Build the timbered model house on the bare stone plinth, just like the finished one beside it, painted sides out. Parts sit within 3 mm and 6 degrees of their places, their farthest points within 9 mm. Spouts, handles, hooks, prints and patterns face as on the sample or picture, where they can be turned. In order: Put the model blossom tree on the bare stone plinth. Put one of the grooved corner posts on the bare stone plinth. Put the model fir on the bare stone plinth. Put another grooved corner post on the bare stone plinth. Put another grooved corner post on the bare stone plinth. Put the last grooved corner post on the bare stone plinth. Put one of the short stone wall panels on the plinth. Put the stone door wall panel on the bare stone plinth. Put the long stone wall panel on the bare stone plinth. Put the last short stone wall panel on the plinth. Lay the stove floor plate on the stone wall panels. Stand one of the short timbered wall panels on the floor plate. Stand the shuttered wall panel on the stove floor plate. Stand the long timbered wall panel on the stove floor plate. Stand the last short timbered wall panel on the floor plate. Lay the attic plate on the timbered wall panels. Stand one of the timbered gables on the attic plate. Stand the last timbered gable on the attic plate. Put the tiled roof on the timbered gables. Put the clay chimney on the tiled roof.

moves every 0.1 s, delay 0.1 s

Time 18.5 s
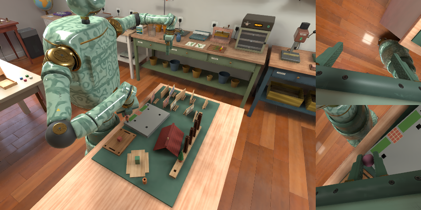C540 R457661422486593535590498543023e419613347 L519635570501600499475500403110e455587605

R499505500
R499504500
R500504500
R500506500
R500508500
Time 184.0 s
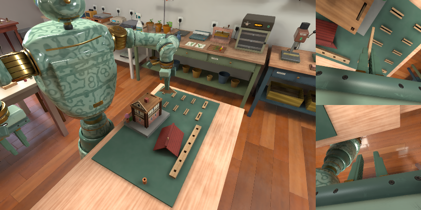C540 R394613332500600500450500413024e323574339 L508633445507600497531500595004e516596515

L469501492500519500500
L483510495500510500500
L493509498499504501500
L497503500
L499500500500500500500
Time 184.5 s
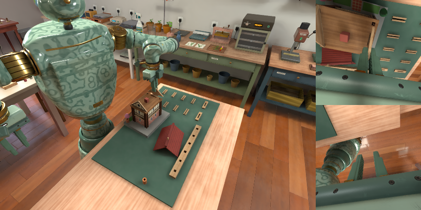C540 R394613332500600500450500413024e323574339 L494634441506600495558500582004e517598508

hold
hold
L500500501
L499501502
L497502502
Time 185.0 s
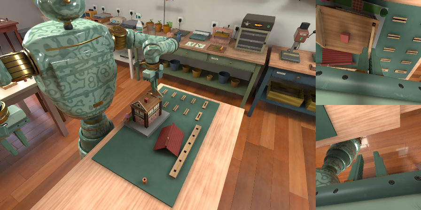C540 R394613332500600500450500413024e323574339 L494634440506600495558500582004e517598508

L497502502
L497503503
L497503503
L497503502
L497504501
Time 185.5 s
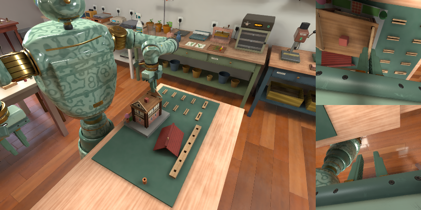C540 R394613332500600500450500413024e323574339 L492636442506600495558500582004e517599509

L498504501
L498502502
L498500502501500501500
L499500500502500503500
L500501499503500505500
